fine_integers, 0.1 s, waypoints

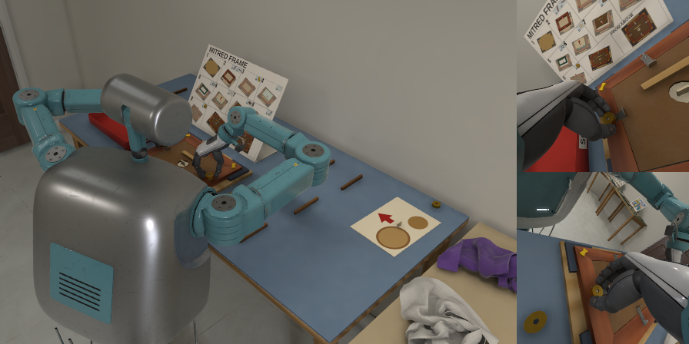R 471 10 54, 0 0 -100, -37 93 0, 26, tips 15 26 125, 24 67 125, 7 68 125. L 563 254 51, -1 0 -100, -99 15 1, 26, tips 15 -27 125, 24 -67 126, 6 -67 126. Base. Camera -614 -684 973, 73 35 -58, 44 -90 0
47088,957,5387,5850,-30837,-34,2593,1476,2633,12463,2371,6682,12509,668,6770,12546,56346,25404,5122,20444,-23773,-153,2567,1547,-2653,12455,2404,-6695,12550,638,-6745,12551,0,0,0

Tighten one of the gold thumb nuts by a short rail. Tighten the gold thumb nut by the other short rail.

47088,957,5387,16021,-27084,60,2488,1476,2833,12464,2368,6642,12581,668,6670,12546,56503,25365,5194,27315,-15425,-33,2536,1570,-2664,12461,2404,-6595,12550,638,-6645,12551,-1,-22,-1
